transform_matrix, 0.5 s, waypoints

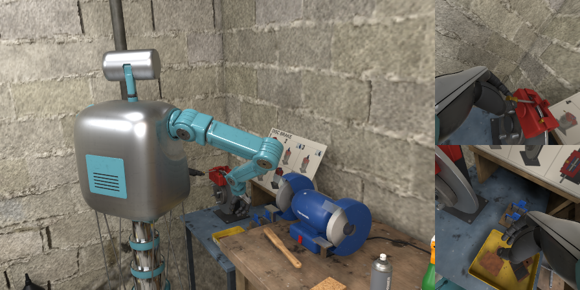R 296 -289 140, -9 48 -87, 73 -57 -39, 18, tips 15 30 124, 21 63 125, 4 64 125. L 385 -73 269, 75 -59 -31, -60 -80 9, 1, tips 15 -35 124, 16 -57 125, 7 -45 63. Base. Camera -1051 -917 909, 85 44 -29, 45 -89 -5
right matrix: 0.680 0.728 -0.090 0.296 0.669 -0.565 0.482 -0.289 0.301 -0.388 -0.871 0.140; gripper: 0.018; thumb: 0.015 0.030 0.124; index: 0.021 0.063 0.125; middle: 0.004 0.064 0.125
left matrix: 0.295 -0.597 0.746 0.385 -0.119 -0.798 -0.591 -0.073 0.948 0.086 -0.307 0.269; gripper: 0.001; thumb: 0.015 -0.035 0.124; index: 0.016 -0.057 0.125; middle: 0.007 -0.045 0.063
base: 0.000 0.000 0.000

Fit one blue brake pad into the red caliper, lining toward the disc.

right matrix: 0.634 0.771 -0.061 0.386 0.760 -0.607 0.231 -0.355 0.141 -0.193 -0.971 0.158; gripper: 0.020; thumb: 0.015 0.029 0.124; index: 0.021 0.064 0.125
left matrix: 0.296 -0.598 0.745 0.385 -0.120 -0.797 -0.592 -0.073 0.948 0.086 -0.307 0.269; gripper: 0.000; thumb: 0.017 -0.050 0.120; index: 0.019 -0.043 0.119
